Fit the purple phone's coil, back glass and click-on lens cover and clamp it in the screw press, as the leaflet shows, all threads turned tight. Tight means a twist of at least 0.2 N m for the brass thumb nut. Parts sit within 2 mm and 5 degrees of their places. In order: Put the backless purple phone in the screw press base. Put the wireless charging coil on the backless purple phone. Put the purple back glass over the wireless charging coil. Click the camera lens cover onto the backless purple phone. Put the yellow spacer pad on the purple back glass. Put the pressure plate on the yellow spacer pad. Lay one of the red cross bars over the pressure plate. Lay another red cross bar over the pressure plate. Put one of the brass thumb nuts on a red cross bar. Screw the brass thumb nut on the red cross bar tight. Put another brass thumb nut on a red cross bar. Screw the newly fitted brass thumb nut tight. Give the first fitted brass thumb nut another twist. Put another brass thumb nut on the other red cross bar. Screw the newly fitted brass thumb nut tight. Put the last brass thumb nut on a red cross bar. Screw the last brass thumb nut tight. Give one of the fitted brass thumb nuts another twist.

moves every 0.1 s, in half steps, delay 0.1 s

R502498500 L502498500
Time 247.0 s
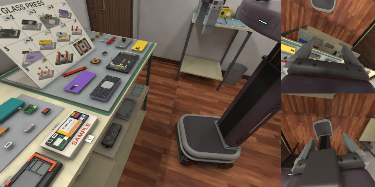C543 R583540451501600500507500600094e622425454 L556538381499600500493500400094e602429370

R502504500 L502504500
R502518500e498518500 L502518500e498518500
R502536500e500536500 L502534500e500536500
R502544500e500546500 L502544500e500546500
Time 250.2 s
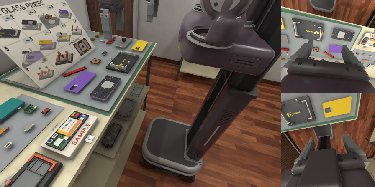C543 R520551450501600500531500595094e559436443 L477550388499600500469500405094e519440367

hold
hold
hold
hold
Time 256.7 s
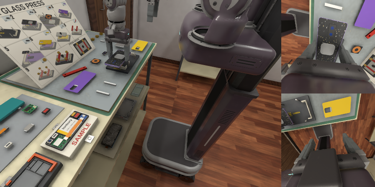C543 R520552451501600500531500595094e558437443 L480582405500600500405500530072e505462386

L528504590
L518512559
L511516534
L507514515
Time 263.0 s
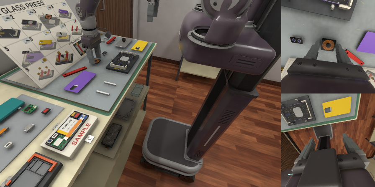C543 R520552451501600500531500595094e559437443 L444598417501600500469500405056e488492390

hold
hold
L502498499501500502460
L502498499501500502460
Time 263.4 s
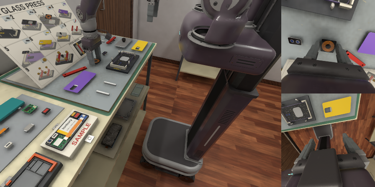C543 R520552451501600500531500595094e559437443 L444599417500600500469500405056e487493390

L502498499500500500460
L502498499500500500490
L500498500500500500490
L502498499500500500490
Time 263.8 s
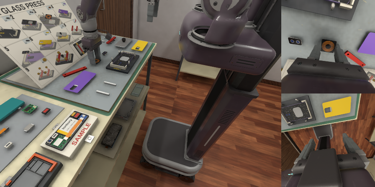C543 R520552451501600500531500595094e559437443 L444599417500600500469500405044e487493390

L501498498
hold
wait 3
L502490499
L502480499
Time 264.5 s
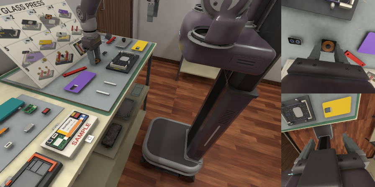C543 R520552451501600500531500595094e559437443 L444599417500600500469500405044e488493390

L502464499
L506452500
L523448501
L541448504
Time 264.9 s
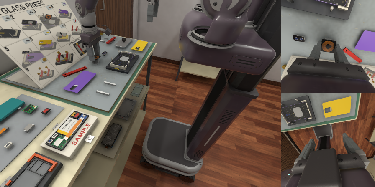C543 R520552451501600500531500595094e559437443 L445592417500600500469500405044e489488390

L567458507
L593472511
L611482514
L617486514
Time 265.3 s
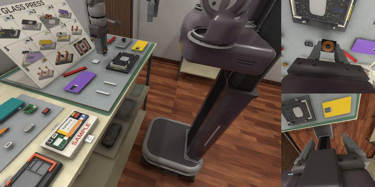C543 R520552451501600500531500595094e558437443 L458584419499600500469500405044e496475391

L604496512
L584504508
L554512504
L530518503
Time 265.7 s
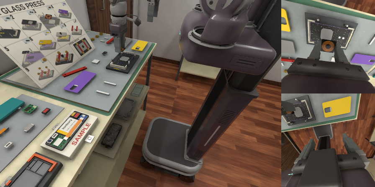C543 R520552451501600500531500595094e558437443 L481583422500600500469500405044e508467395

L513516500
L506510498500498500500
L502504499
L502500499
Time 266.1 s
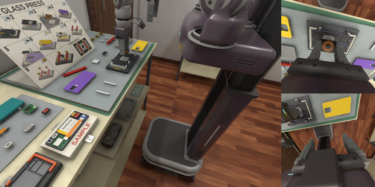C543 R520552451501600500531500595094e558437443 L483586423500600500470500405044e508469396

hold
hold
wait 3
L501506498500502500500
L502514499
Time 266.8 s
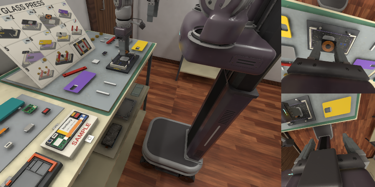C543 R520552451501600500531500595094e558437443 L483587423500600500470500405044e508469397

L502524499
L502530499501502502500
L502528499
L502522499
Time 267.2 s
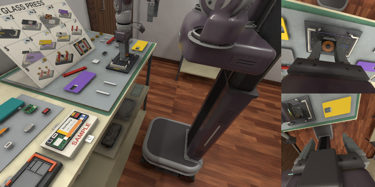C543 R520552451501600500531500595094e558437443 L483592423500600500468500405044e506474399

L501512498
L501504498
hold
L501500498500500500510
